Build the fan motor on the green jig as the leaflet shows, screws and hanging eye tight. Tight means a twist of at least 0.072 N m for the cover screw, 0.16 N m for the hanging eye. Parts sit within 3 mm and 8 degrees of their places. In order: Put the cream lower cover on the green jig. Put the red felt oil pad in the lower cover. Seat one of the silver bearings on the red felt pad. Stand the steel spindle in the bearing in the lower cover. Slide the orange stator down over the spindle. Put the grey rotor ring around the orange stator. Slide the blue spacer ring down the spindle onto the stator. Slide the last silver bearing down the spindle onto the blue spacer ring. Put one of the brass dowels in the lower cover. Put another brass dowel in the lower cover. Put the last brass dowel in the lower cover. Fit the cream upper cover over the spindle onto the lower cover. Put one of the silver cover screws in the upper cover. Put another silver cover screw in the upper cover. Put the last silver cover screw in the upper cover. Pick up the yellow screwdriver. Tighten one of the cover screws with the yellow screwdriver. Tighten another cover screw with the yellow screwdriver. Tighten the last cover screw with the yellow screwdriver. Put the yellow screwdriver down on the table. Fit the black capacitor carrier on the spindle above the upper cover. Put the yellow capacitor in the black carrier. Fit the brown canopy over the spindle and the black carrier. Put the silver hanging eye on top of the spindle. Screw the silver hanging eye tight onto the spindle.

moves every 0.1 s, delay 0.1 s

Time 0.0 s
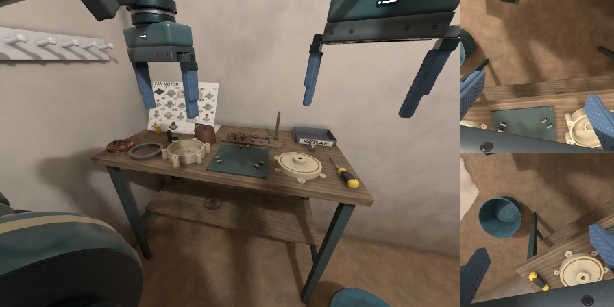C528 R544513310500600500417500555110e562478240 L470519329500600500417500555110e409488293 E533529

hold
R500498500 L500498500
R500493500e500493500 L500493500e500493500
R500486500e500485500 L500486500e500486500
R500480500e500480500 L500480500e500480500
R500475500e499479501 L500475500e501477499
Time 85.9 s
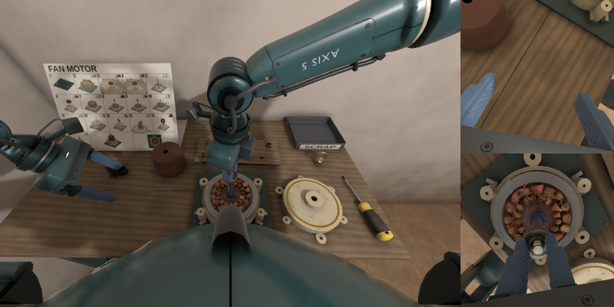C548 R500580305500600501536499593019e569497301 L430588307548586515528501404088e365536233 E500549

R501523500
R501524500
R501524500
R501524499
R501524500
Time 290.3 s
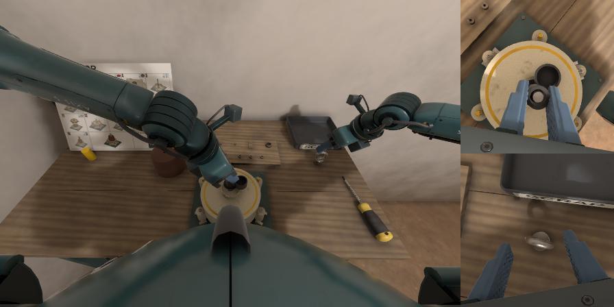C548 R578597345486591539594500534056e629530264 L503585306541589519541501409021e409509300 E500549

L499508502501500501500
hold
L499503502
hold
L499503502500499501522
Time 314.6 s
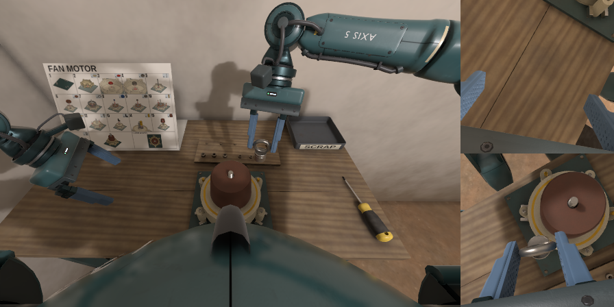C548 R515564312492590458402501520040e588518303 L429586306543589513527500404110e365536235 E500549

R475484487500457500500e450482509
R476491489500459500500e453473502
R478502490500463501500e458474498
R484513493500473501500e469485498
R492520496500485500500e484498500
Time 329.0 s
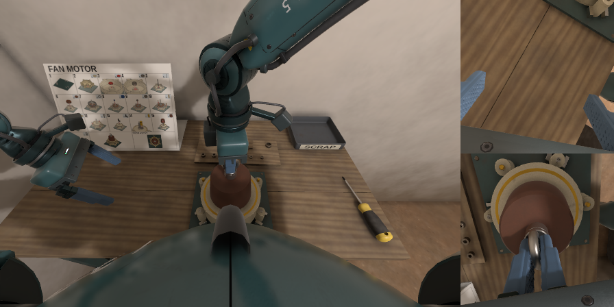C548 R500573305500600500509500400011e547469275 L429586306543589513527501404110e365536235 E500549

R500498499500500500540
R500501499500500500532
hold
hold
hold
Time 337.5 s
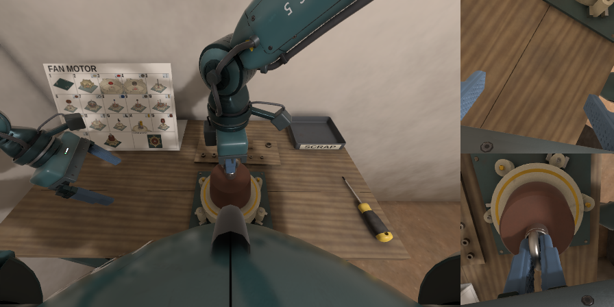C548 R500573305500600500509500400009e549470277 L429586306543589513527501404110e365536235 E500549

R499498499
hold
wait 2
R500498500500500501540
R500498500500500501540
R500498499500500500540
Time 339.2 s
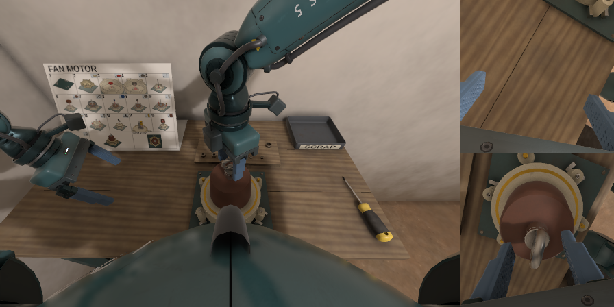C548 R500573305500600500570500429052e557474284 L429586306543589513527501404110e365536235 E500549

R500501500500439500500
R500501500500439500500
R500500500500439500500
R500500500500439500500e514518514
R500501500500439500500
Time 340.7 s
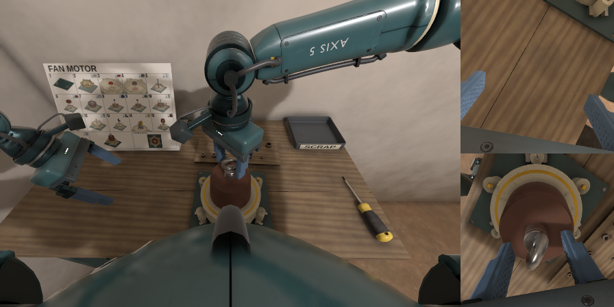C548 R500573305500600501423500564052e573502303 L429586306543589513527501404110e365536235 E500549

R500500499500439500500
R500500500499438500500
R500500500499438500500e501512504
R500500500500439500500
R500500500500438500500
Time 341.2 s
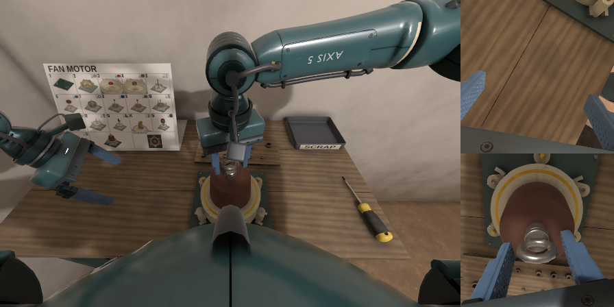C548 R500573305500600500414500448052e575511306 L429586306543589513527501404110e365536235 E500549

R500501500500438500500
R500500500500452500500e500507502
R500500499500476500500
R500500500500493500500
hold
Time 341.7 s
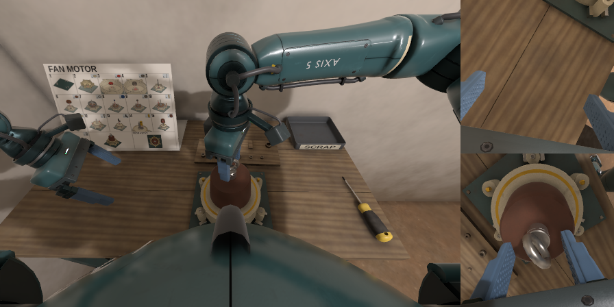C548 R500573305500600500465500406052e575514307 L429586307543589513527501404110e365536235 E500549

hold
R500500500500501500460
R500500500500500500460
R500500500500500500460
R500500500500500500460
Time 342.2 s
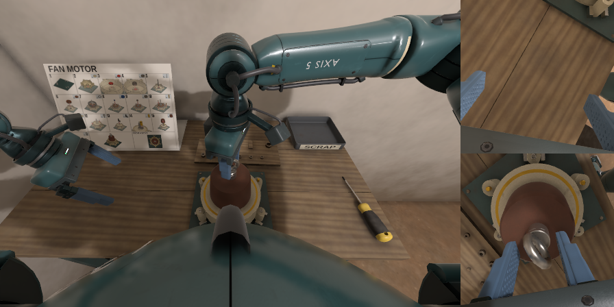C548 R500573305500600500465500406037e575514307 L429586306543589513527501404110e365536235 E500549

R500500500500500500467
hold
hold
hold
hold
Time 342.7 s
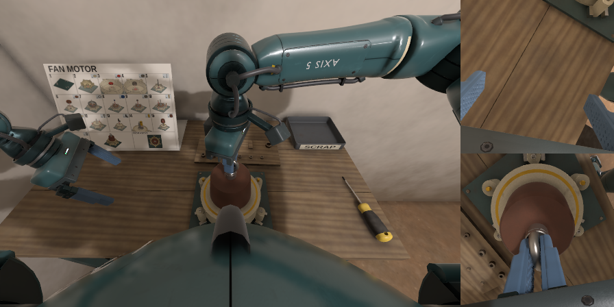C548 R500573305500600500465500406009e575514307 L429586306543589513527501404110e365536235 E500549

hold
R500500500500514500500
R500500500500537500500
R500500500500555500500e499489497
R500500500500561500500
R499500500500562500500
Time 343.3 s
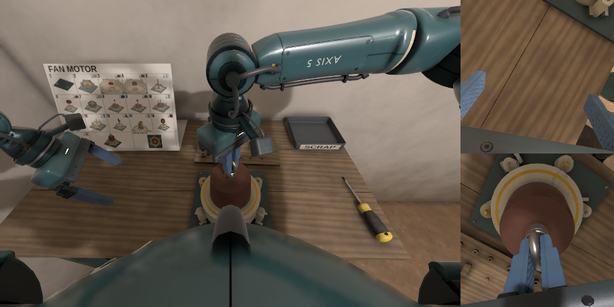C548 R500573305500600500414500449009e575511306 L429586307543589513527501404110e365536235 E500549

R499500500500562500500e497485495
R500500500500561500500
R500500500500562500500
R500500500500561500500
R499500500500562500500e496483494
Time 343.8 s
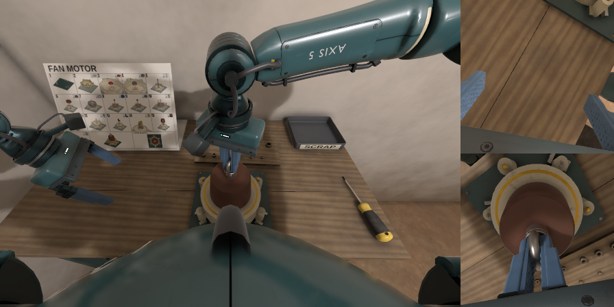C548 R500573305500600500417500555009e574504304 L429586306543589513527501404110e365536235 E500549

R499499500500562500500
R499499500500562500500
R500499500500562500500e495483492
R499499500501562500500
R499499500501562500500
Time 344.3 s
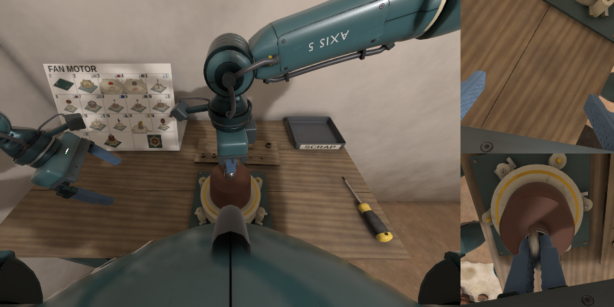C548 R500573305500600500503500600009e571497301 L429586306543589513527501404110e365536235 E500549

R499499500500561500500e493482490
R499499500500562500500
R499499500500562500500
R499499500500561500500e490480486
R499499500500562500500
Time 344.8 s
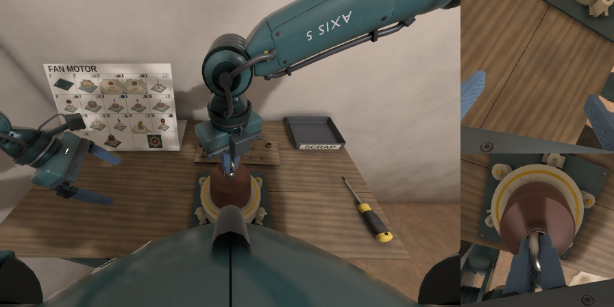C548 R500574305501600500591500541009e567488295 L429586306543589513527501404110e365536235 E500549

R499499500500562500500
R499499500500561500500
R499499500500561500500
R499499499500562500500
R499499499500561500500e479480477
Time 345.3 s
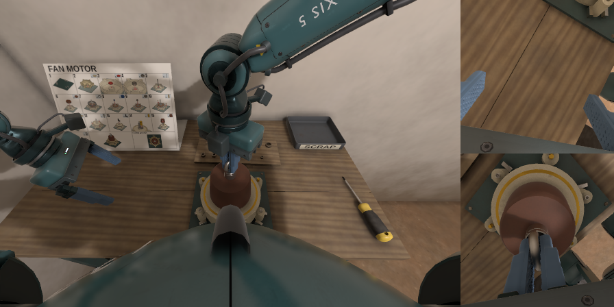C548 R500574305501600500576499435009e559477287 L429586306543589513527501404110e365536235 E500549

R499499499500561500500
R499498499500548500500
R499498500500524501500
R500498500500507501500
hold
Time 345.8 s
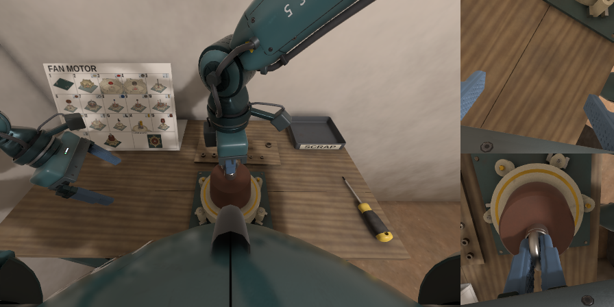C548 R500574305501600500509500400009e549470278 L429586306543589513527501404110e365536235 E500549

hold
R499498500
hold
R498497500
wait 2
R499497500500500501540
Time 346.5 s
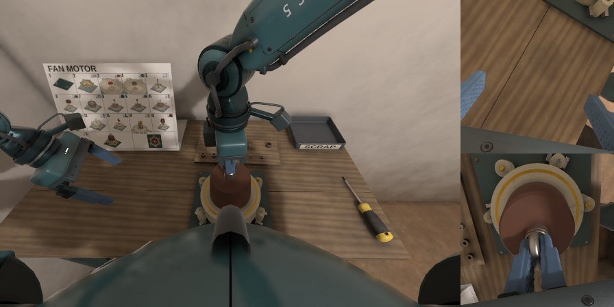C548 R500574305501600500509500400009e549470277 L429586306543589513527501404110e365536235 E500549

R499497500500500501540
R500499499500500501539
hold
hold
hold
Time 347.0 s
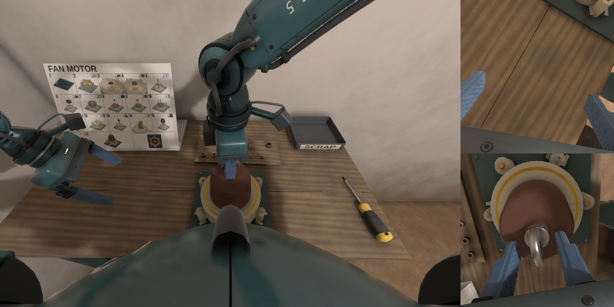C548 R499573305499600500509500400049e550470277 L429586306543589513527501404110e365536235 E500549

hold
hold
R500500500500496499500
R500500500500475500500
R500500500500452500500
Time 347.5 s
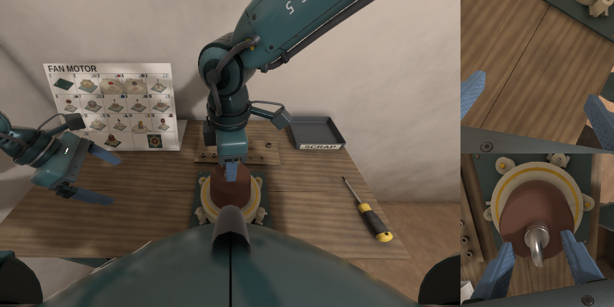C548 R499573305500600500523500403052e551471279 L429586307543589513527501404110e365536235 E500549

R501500501500441500500
R501500501500440500500
R500500500500439500500
R500500500500438500500
R500500500500438500500
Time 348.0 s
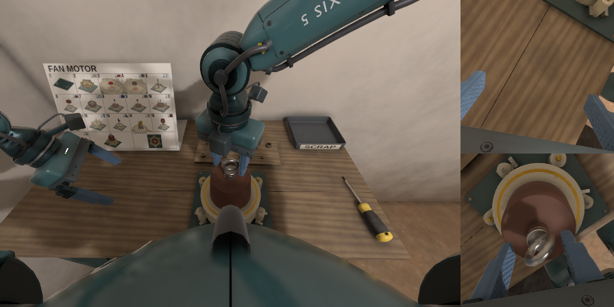C548 R499573305500600500594500465052e560478288 L429586306543589513527501404110e365536235 E500549

R500500500500439500500
R500501500500439500500
R500501500500439500500
R500500500500439500500e510518511
R500500500500439500500
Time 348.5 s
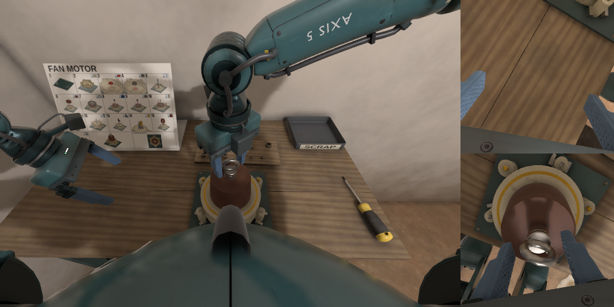C548 R499573305500600500564500577052e569491297 L429586306543589513527501404110e365536235 E500549

R500500500500438500500
R500501500500438500500e507517509
R501501500499439500500
R500500500499439500500
R500500500500439500500e504514506
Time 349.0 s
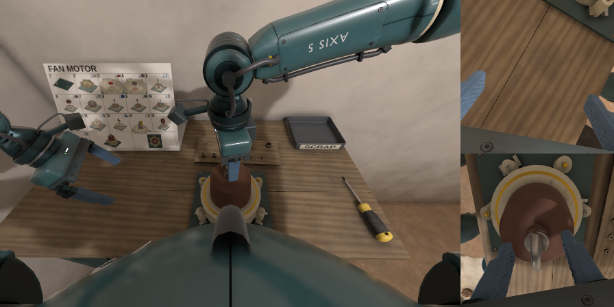C548 R500573305500600500468500595052e572498301 L429586307543589513527501404110e365536235 E500549

R500500500500439500500
R500500500500439500500
R500501500500438500500e503514505
R500501500500438500500
R500500500499438500500
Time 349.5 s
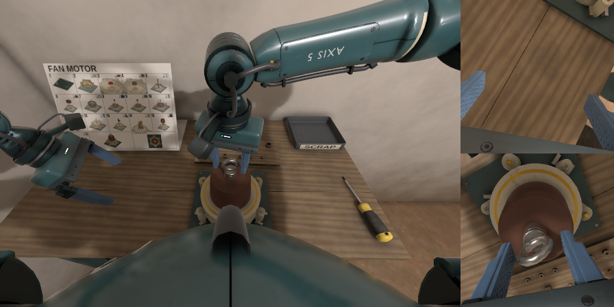C548 R499573305500600501400500501052e574508305 L429586306543589513527501404110e365536235 E500549

R500500500499438500500e502512504
R500500500500438500500
R500500499500438500500
R500500500500443500500
R500501500500463500500
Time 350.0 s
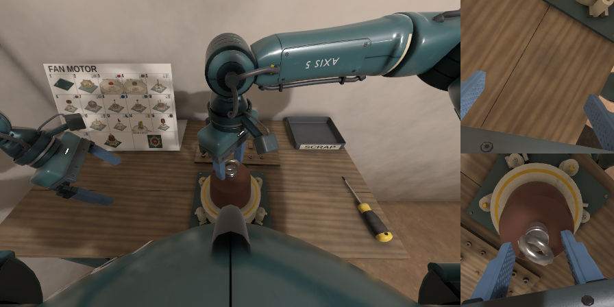C548 R499573305500600500454500411052e575515307 L429586306543589513527501404110e365536235 E500549

hold
R500500500500498500500
hold
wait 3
R500501500
R501502500
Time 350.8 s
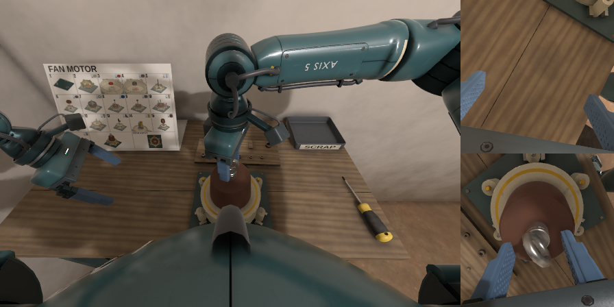C548 R499573305500600500465500406052e575516307 L429586306543589513527501404110e365536235 E500549

hold
hold
hold
R500500500500500500460
R500500500500500500460
R500500500500500500460
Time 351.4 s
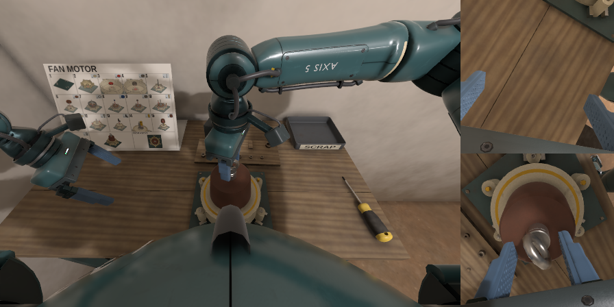C548 R500574305500600500465500406042e575516307 L429586306543589513527501404110e365536235 E500549

R500500500500500500462
hold
hold
hold
hold
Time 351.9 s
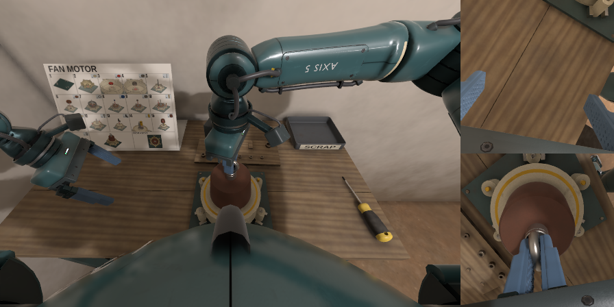C548 R500574305500600500465500406009e575516307 L429586306543589513527501404110e365536235 E500549

R500500500500511500500e500496499
R500500500500535500500
R500500500500553500500e499488497
R500500500500560500500
R500500500500561500500
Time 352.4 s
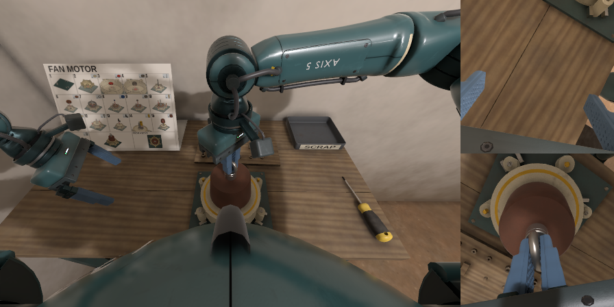C548 R500574305500600500415500447009e575512306 L429586307543589513527501404110e365536235 E500549

R500500500500562500500e498487496
R500500500500562500500
R499500500500562500500
R499500500500562500500e496485495
R499500500500562500500
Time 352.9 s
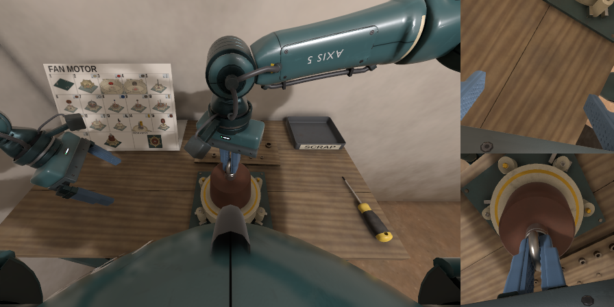C548 R500574305500600500416500554009e573505304 L429586306543589513527501404110e365536235 E500549

R500500500500561500500
R500500500500561500500e496485493
R499500500500562500500
R499500500501562500500
R499500500501562500500e494482492
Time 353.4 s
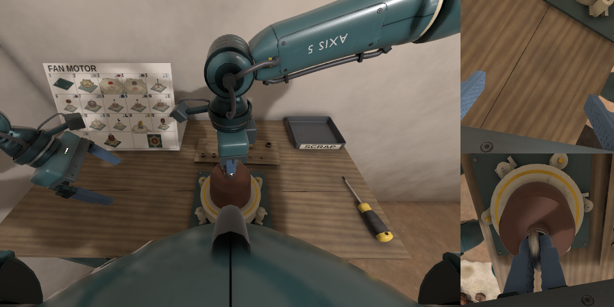C548 R500574305501600500513500599009e571497301 L429586306543589513527501404110e365536235 E500549

R499499501500561500500
R499499501500561500500e492481489
R499499500501561500500
R499501500501561500500
R499505500501561500500
